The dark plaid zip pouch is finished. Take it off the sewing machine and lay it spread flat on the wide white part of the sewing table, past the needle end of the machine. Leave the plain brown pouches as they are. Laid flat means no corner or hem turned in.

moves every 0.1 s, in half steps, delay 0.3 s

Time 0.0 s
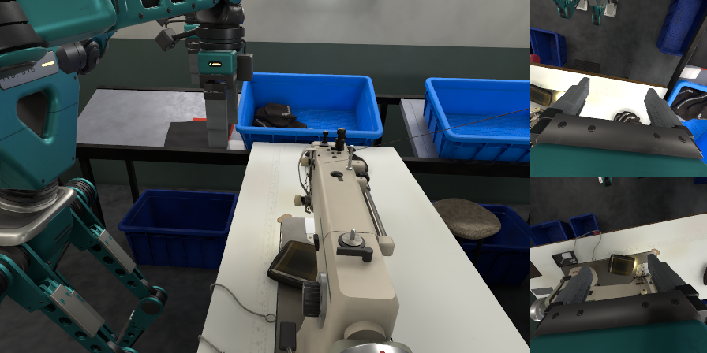C528 R487545383500600500506500600094e446499322 L462543474500600500506500600094e412486527

hold
R502506500500502498500
R506514497499502494491
R509526492498506488500
R512540488497510484491
R517554484496512478500
R523564483495514474492
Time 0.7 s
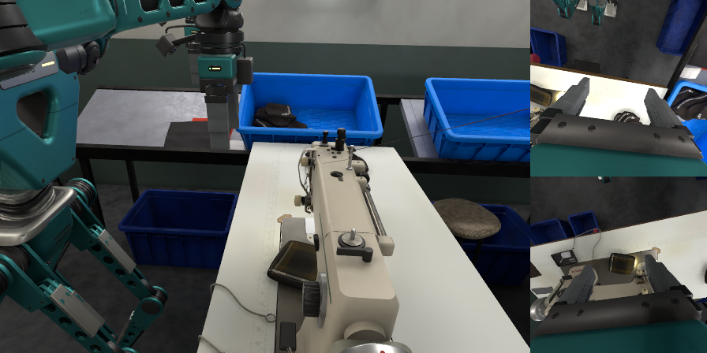C528 R488547382503600499508500600085e445500322 L462543474500600500506500600094e412486527

R525568483495516472500
R525568481495516472491
R528568478495516472500
R532566478492516471491
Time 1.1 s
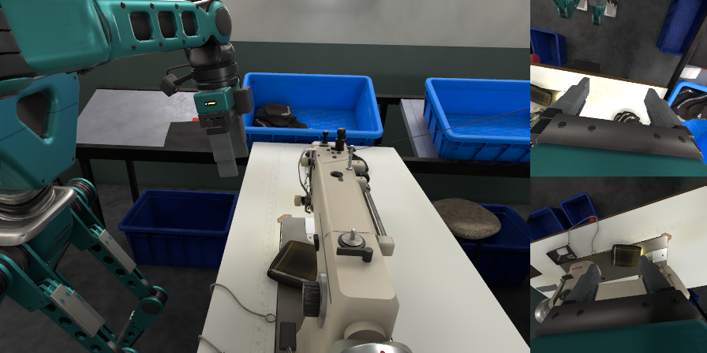C528 R492559379520598495518502598068e445503318 L462543474500600500506500600094e412486527

R535566479490516471500
R535566481491514473494
R535562481491514475500e516528521
R531554482492514477500e514524520
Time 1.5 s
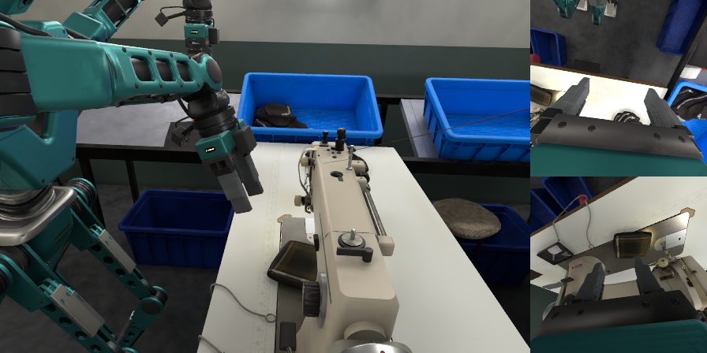C528 R499575374539591486530501595051e445509317 L462543474500600500506500600094e412486527

R524540485493510483500
R516526489496506489500
R509512496
R502504500500502498497
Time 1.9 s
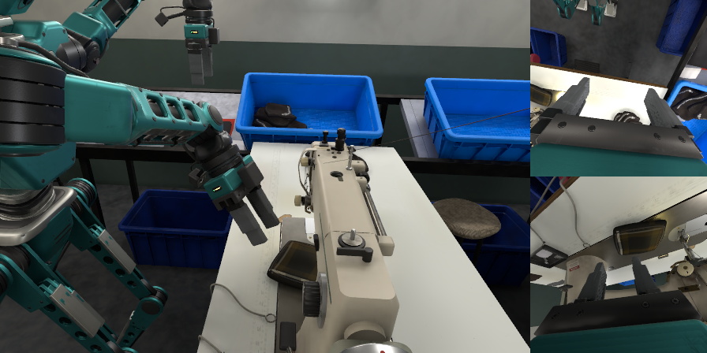C528 R506588370553581476540501591045e449515321 L462543474500600500506500600094e412486527

hold
hold
hold
hold
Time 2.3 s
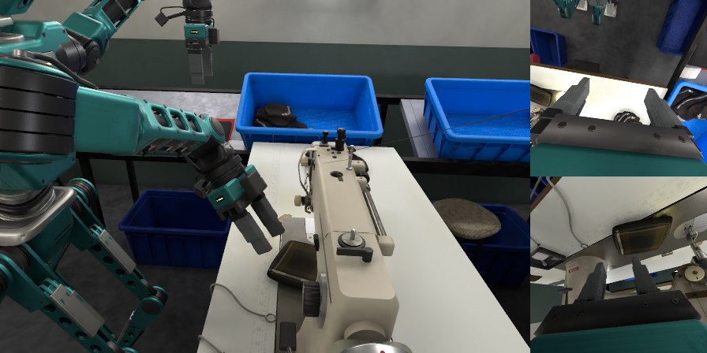C528 R507590370555579473543501590044e450518322 L462543474500600500506500600094e412486527

R502504498
R507512497
R513522493
R522534490
R530536486500498500500
R530540486
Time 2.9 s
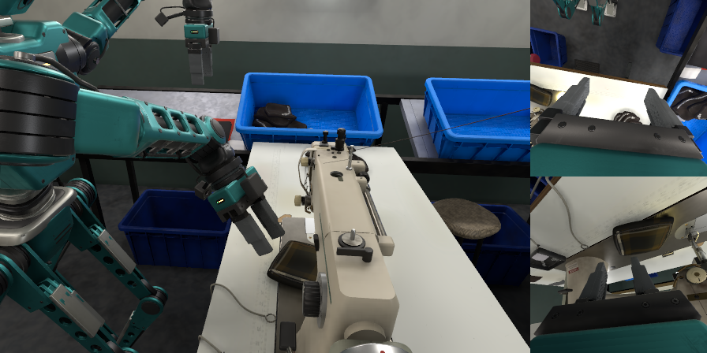C528 R508591369555579473543501590042e450518322 L462543474500600500506500600094e412486527

R526538489
R517526493
R509514496500500498500
R504506497
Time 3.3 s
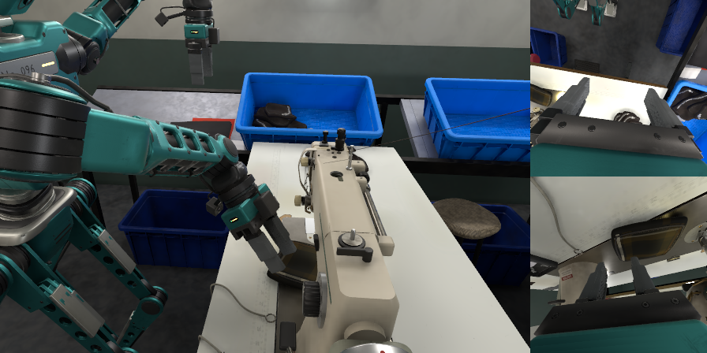C528 R514599366555579473542501591042e451523323 L462543474500600500506500600094e412486527

R502504500
R500504500
R500506500
hold
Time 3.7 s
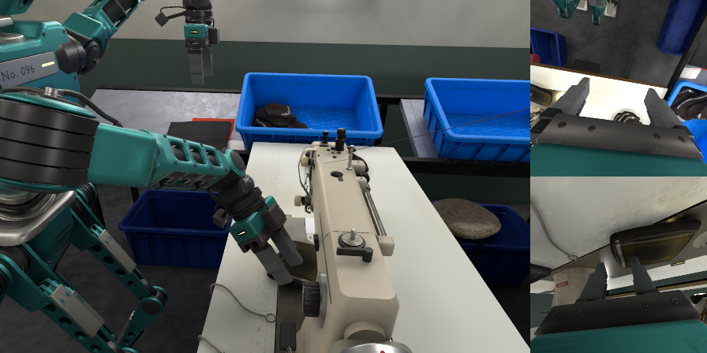C528 R516603365556579473542501591042e451526325 L462543474500600500506500600094e412486527

hold
hold
R498502502
R500506500
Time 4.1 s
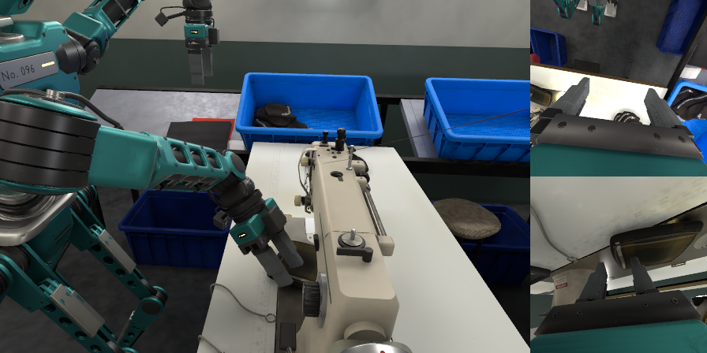C528 R517604365556579473542501591042e451527325 L462543474500600500506500600094e412486527

R500508500
R500508500
hold
hold
hold
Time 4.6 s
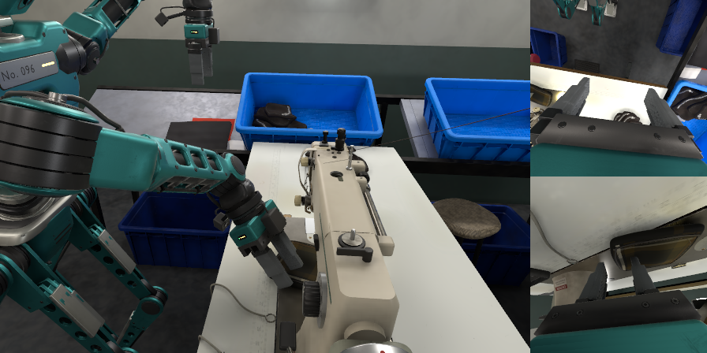C528 R516605365556579473542501591042e451527325 L462543474500600500506500600094e412486527

R500502500
R500506500
R500508500
R500506500
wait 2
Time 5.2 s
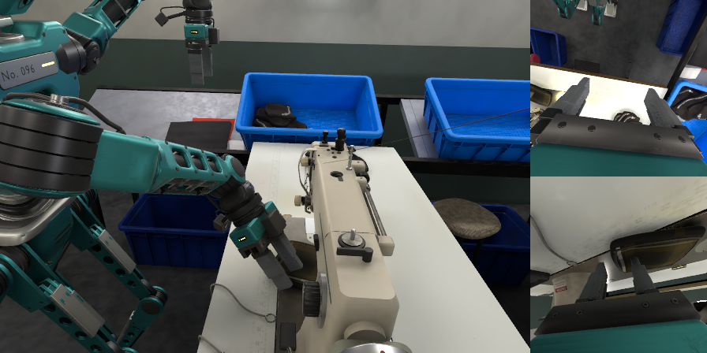C528 R516606365556579473542501591042e451528325 L462543474500600500506500600094e412486527

hold
R500504500
R500506500
R500508500
R500508500
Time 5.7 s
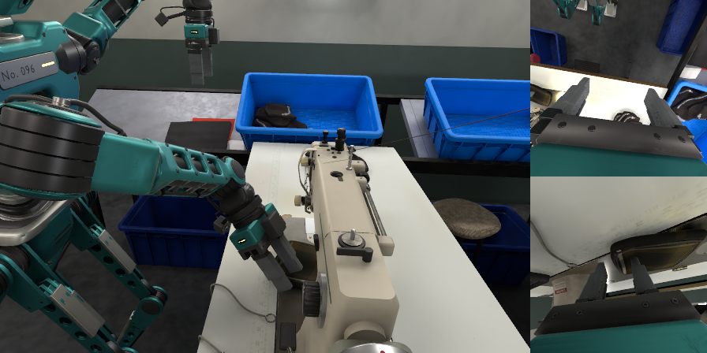C528 R516607365556579473542501591042e451528325 L462543474500600500506500600094e412486527

hold
hold
R498508498498500502460
R498508498498500502460
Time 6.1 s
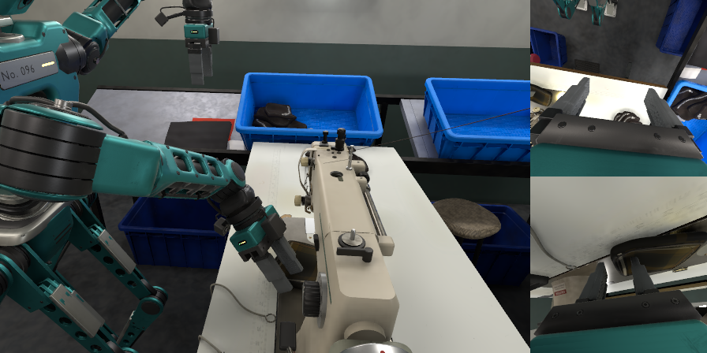C528 R517608365556578473542501591042e452529326 L462542474500600500506500600094e412486527

R498508498500500502460
hold
hold
R500508498
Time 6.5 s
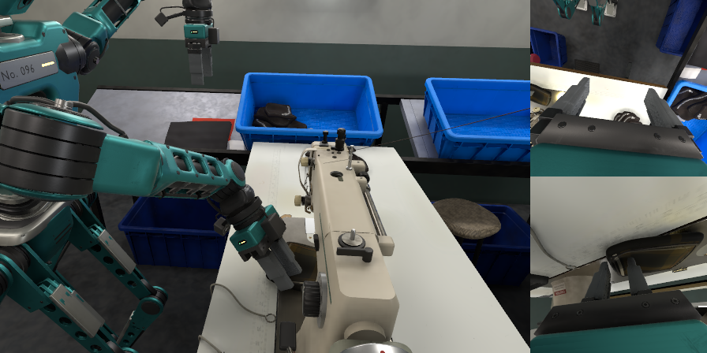C528 R517608366556578473542501591026e452529326 L462543474500600500506500600094e412486527

hold
hold
R498504498
R494496499
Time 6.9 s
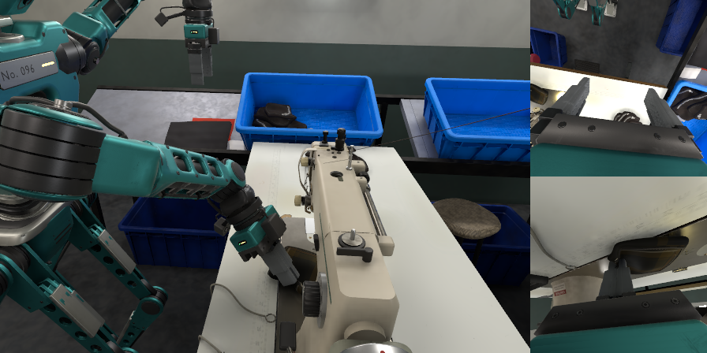C528 R517608365556578473542501591003e452529326 L462543474500600500506500600094e412486527

R490484500
R486462501
R480446504
R471438510
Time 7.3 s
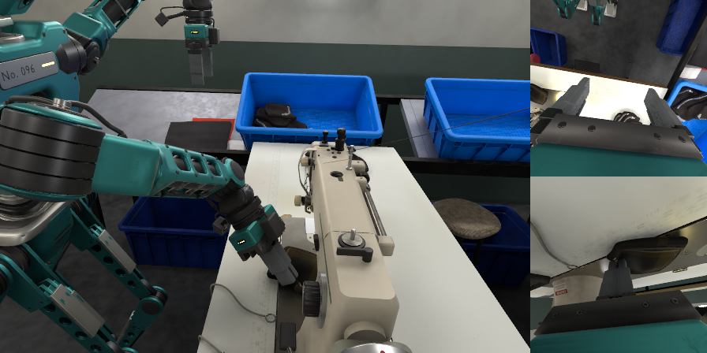C528 R516608365556579473542501591003e451529325 L462543474500600500506500600094e412486527

R463434517498500502500
R456436525
R455442531500500500500
R459450530
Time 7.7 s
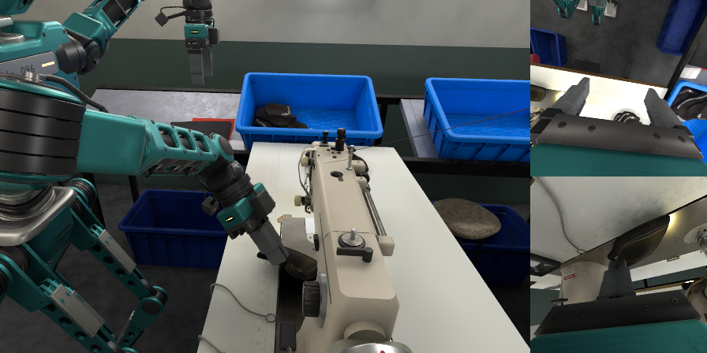C528 R510595367555579473542501591003e450522322 L462543474500600500506500600094e412486527

R466456525
R475470517
R486482511
R493492505
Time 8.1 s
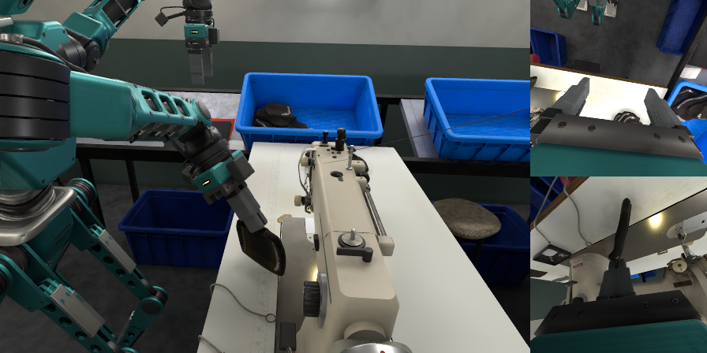C528 R502584372555579473542501591003e449515322 L462543474500600500506500600094e412486527

hold
hold
hold
hold
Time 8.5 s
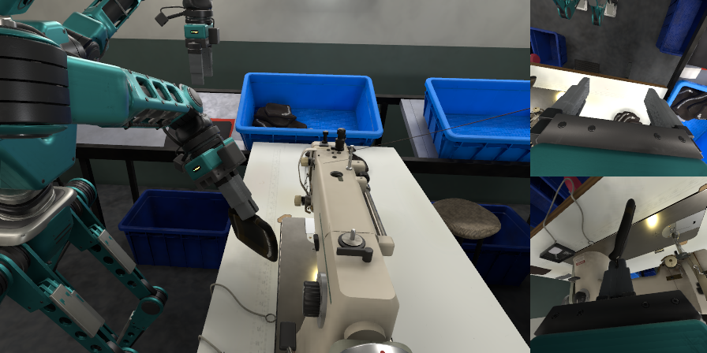C528 R498579375555579473542502591003e449512323 L462543474500600500506500600094e412486527

hold
hold
hold
hold
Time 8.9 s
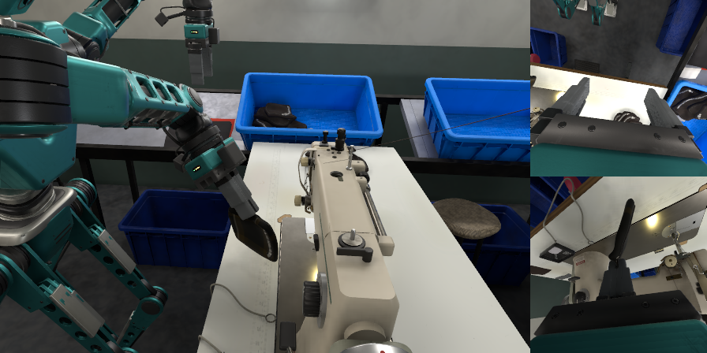C528 R498579375555579473542502591003e449512323 L462543474500600500506500600094e412486527

hold
hold
hold
hold
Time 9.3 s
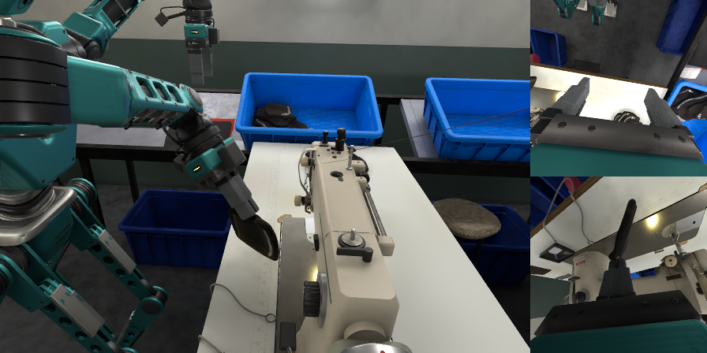C528 R498579375555579473542502591003e449512323 L462543474500600500506500600094e412486527

hold
hold
hold
R500500512500496500500
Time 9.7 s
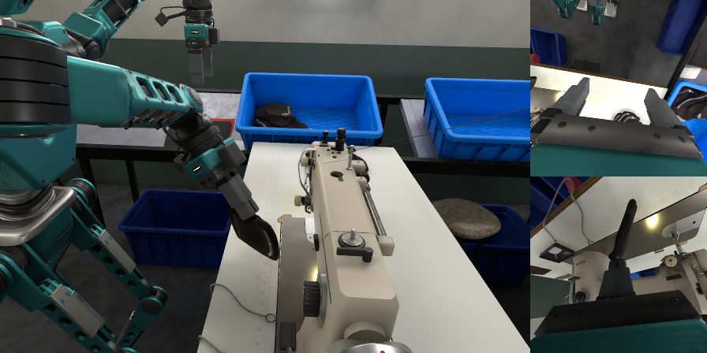C528 R498579375555579473542502591003e449512323 L462543474500600500506500600094e412486527

R499498529500490500500
R498498551500484500500
R497498572502478500500
R497496590502472500500
R499496600500470500500
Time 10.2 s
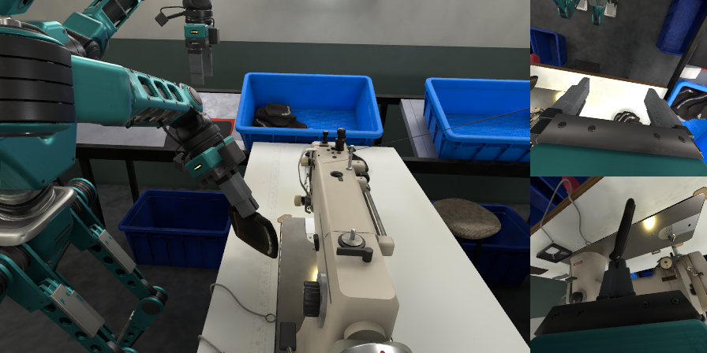C528 R498579377556579474540502592003e450512324 L462543474500600500506500600094e412486527

R505498603500468500500
R509500602502466500500
R513500599502464498500
R515498599500466498500
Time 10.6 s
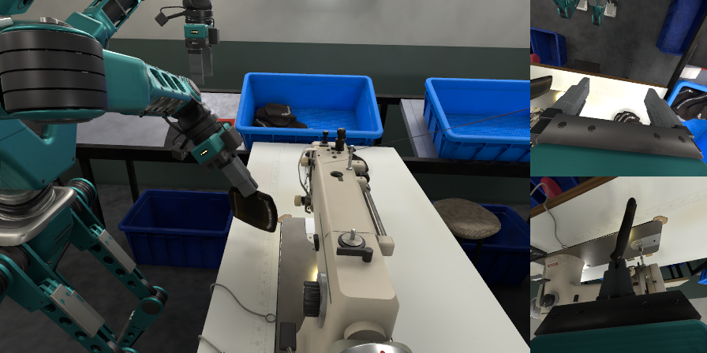C528 R497579394559579485523501597003e454512335 L462543474500600500506500600094e412486527

R523496599500466500500
R533496600502466500500
R541494596502468500500
R542492594500468500500
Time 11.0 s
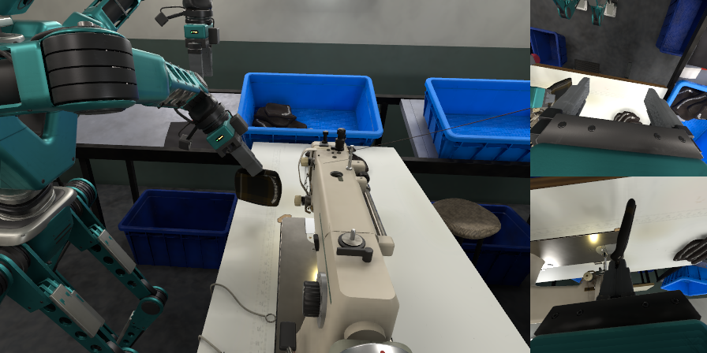C528 R500578419562579502495502600003e456514348 L462543474500600500506500600094e412486527

R544492593500468500500
R545496587502470500500
R546512550502476498500
R544530506502484498500
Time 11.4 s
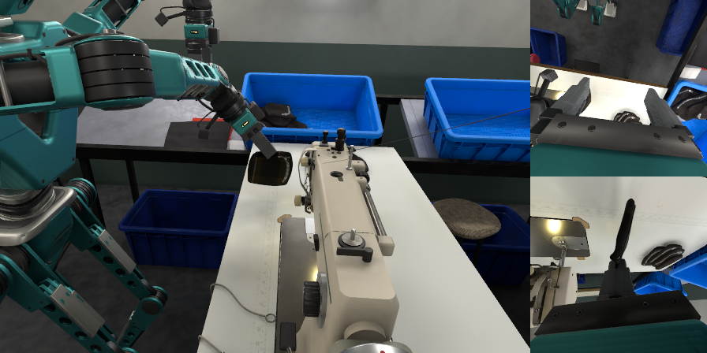C528 R508577441559579517470501595003e456517362 L462543474500600500506500600094e412486527

R538540474502492500500
R529540460
R524540457
R521544459
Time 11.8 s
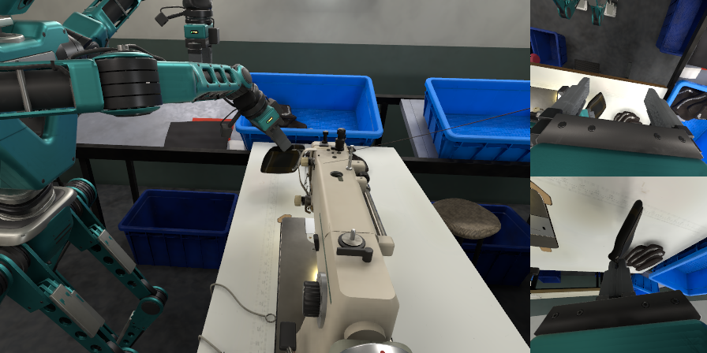C528 R517579453555579527455501589003e454524372 L462543474500600500506500600094e412486527

R516552468
R510558478
R509560484
R508556486
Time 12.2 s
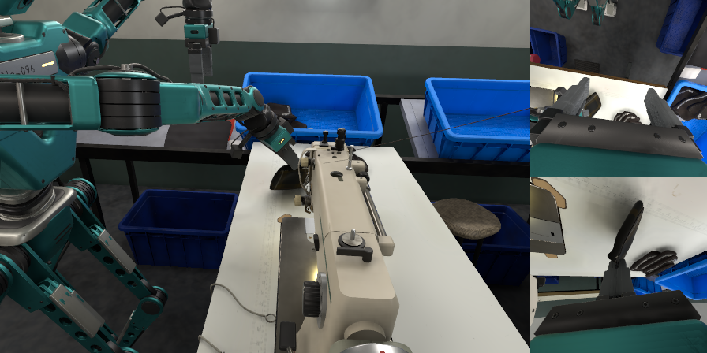C528 R523588445555579529453501588003e456529367 L462543474500600500506500600094e411486527

R502544491
R501530494
R502516498
hold
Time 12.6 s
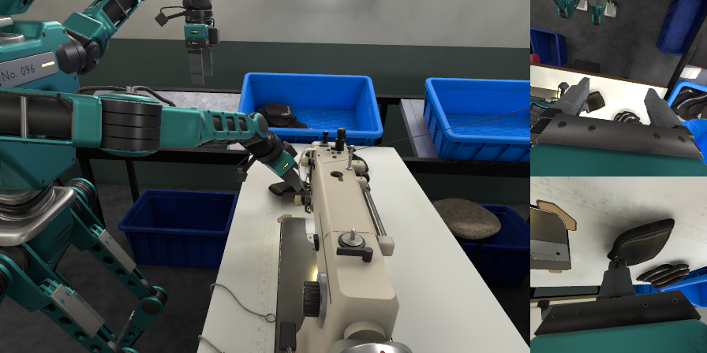C528 R525601440555579529453501588003e455536367 L462543474500600500506500600094e412486527

R500500500
hold
R500500500498500500532
hold
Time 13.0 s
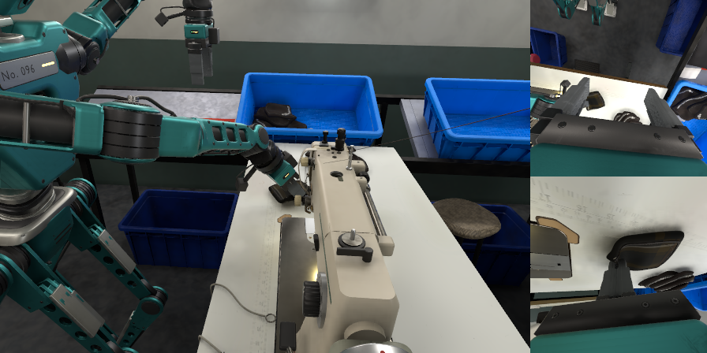C528 R526606439555579529453501588003e454539367 L462543474500600500506500600094e412486527

hold
hold
hold
hold
R500498500
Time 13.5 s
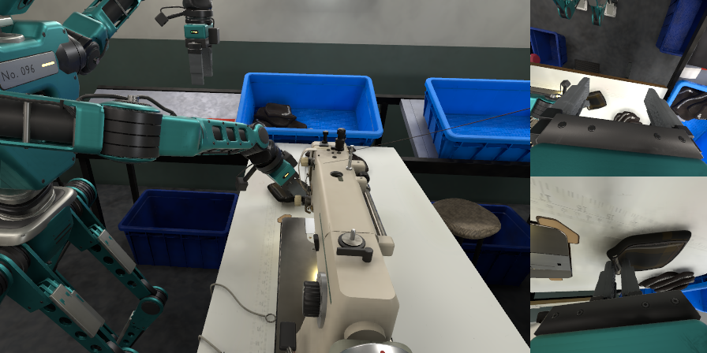C528 R526606439555579528453501588019e454539368 L462543474500600500506500600094e412486527

R498488498
R497478496500500500504
R493460495
R486446492498500502522
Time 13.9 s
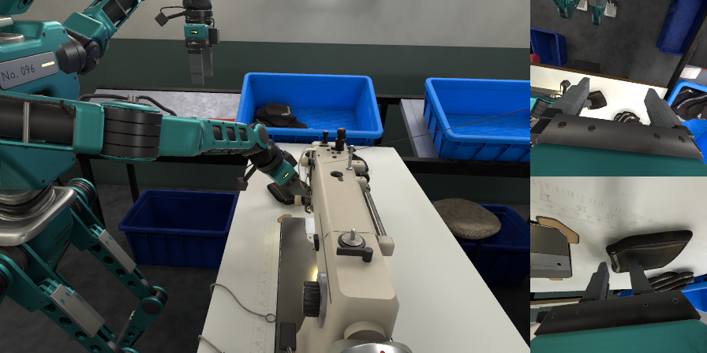C528 R526606439555579528453501588035e454539368 L462543474500600500506500600094e412486527

R479432488497500507500
R470426483496500511522
R471430485496500511500
R475442486496500509509
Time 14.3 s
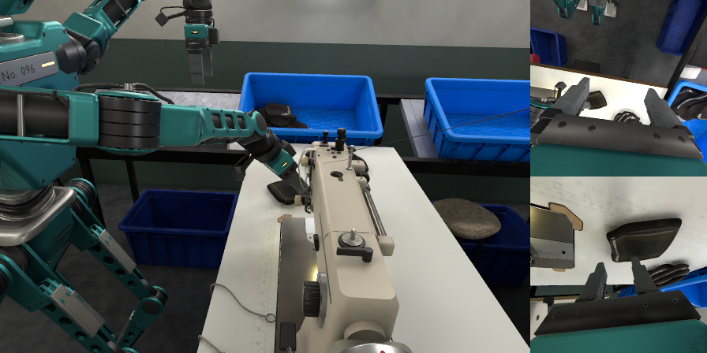C528 R524598438554579528453501588048e456533364 L462543474500600500506500600094e412486527

R482458491495500507500
R489474494
R495488497
hold
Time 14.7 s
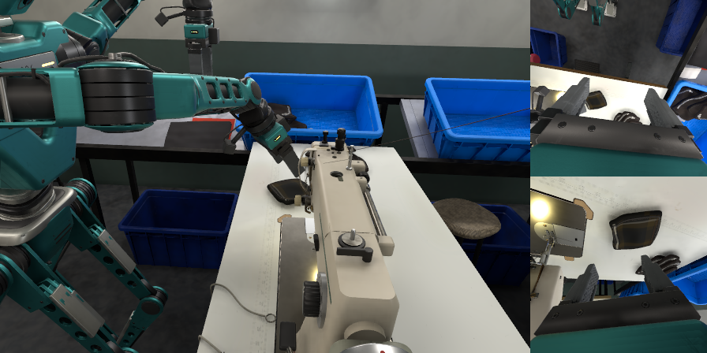C528 R518583435549584525453501588075e457522357 L462543474500600500506500600094e412486527

hold
R505510503500500502493
R509520506498500502474
R518536509499500504500
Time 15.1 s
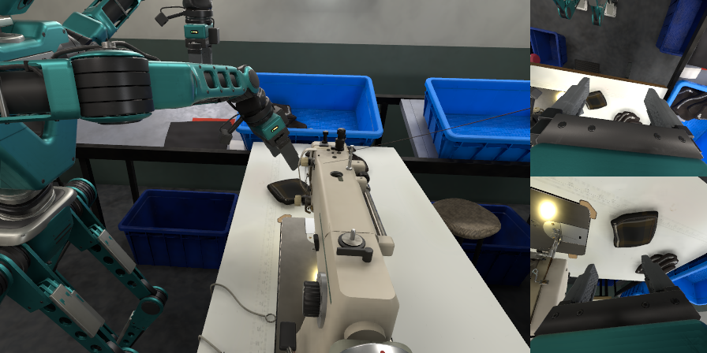C528 R517579434547585524453501588075e457520356 L462543474500600500506500600094e412486527

R527550513499498504460
R536562518497498507464
R540570519497500507464
R529570513499500504500
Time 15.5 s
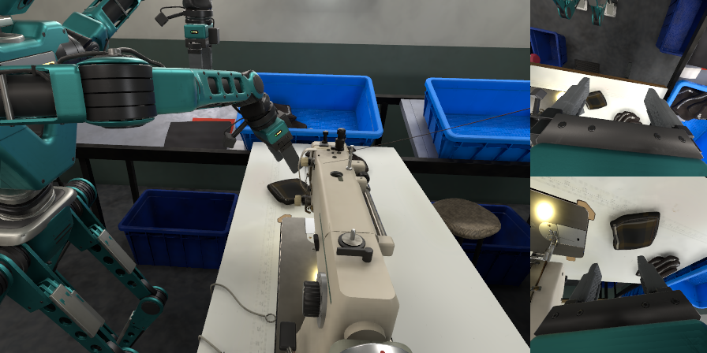C528 R519584435545586524453501588058e457523360 L462543474500600500506500600094e412486527

R518562507
R509548504500500500500
R503536504
R500526500
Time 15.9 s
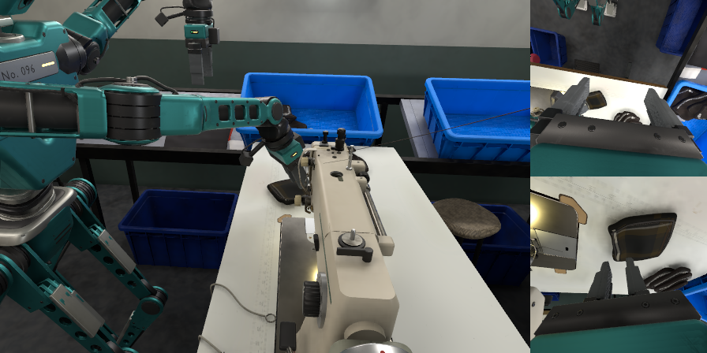C528 R526598438541588523452500588022e453535374 L462543474500600500506500600094e412486527

R500520500
R500512500
R500506500
hold
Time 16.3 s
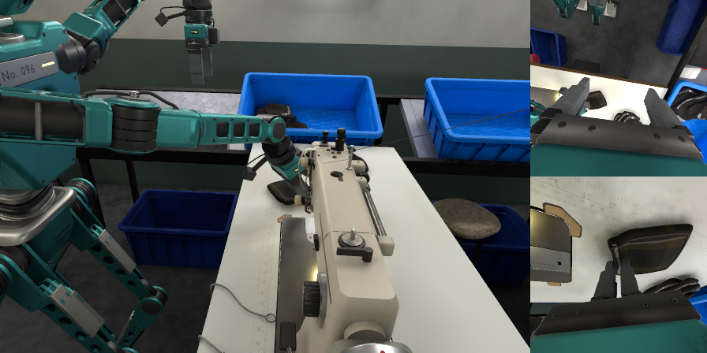C528 R527607439541589523452500588013e450541380 L462543474500600500506500600094e412486527

hold
R500488500
R500474500500500500503
R498454498
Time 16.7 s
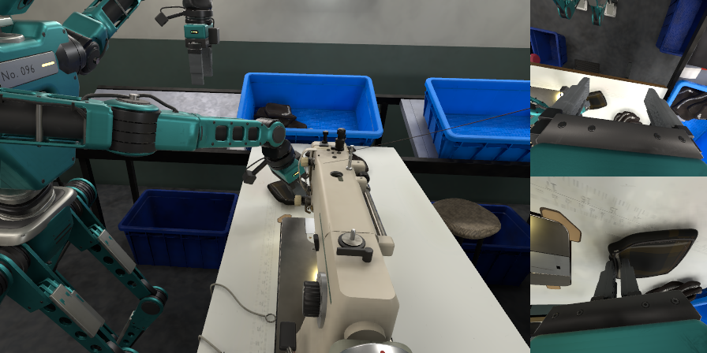C528 R527609439541588523452500588013e450542381 L462543474500600500506500600094e412486527

R493438497500500498532
R482428489501500496500
R466428484501500496540
R462432483503500495533
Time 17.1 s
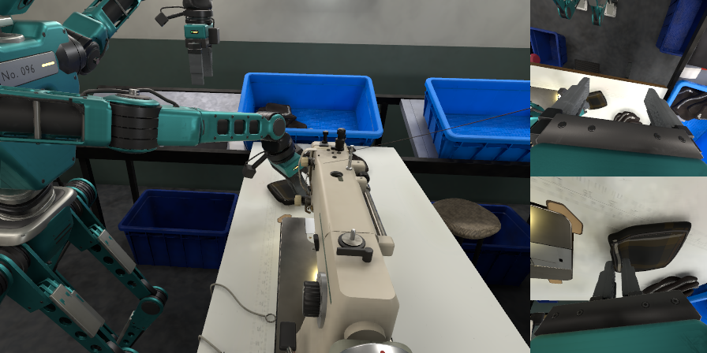C528 R527605439541588523452500588015e452538378 L462543474500600500506500600094e412486527

R464436484503500495532
R473450487501500496500
R480468492
R489484496500500498500
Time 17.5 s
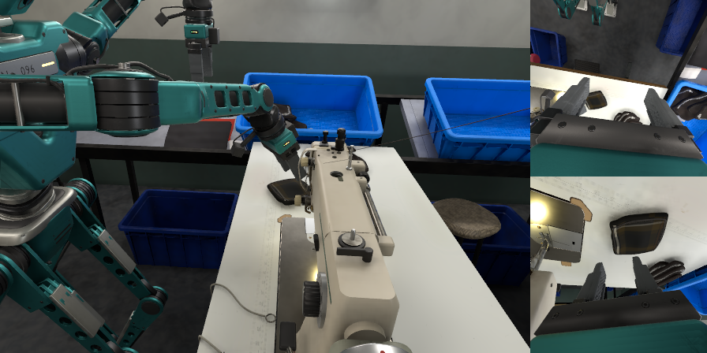C528 R521587436545586524452501588052e456526363 L462543474500600500506500600094e411486527

hold
hold
hold
hold
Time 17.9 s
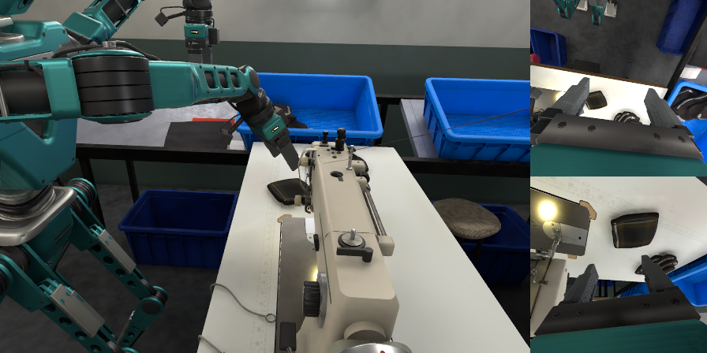C528 R516579434547585524452501588075e457520356 L462543474500600500506500600094e412486527

hold
hold
hold
hold
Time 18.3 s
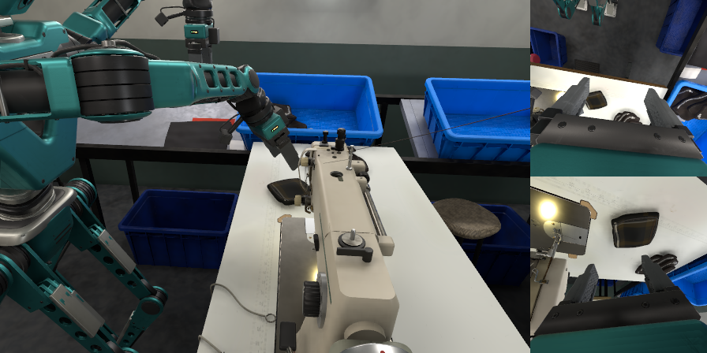C528 R516579434547585524452502588075e457520356 L462543474500600500506500600094e412486527

hold
hold
hold
hold
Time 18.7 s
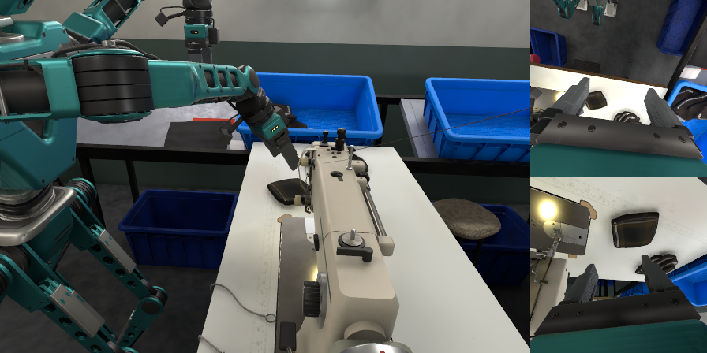C528 R516579434547585524452502588075e457520356 L462543474500600500506500600094e412486527

done
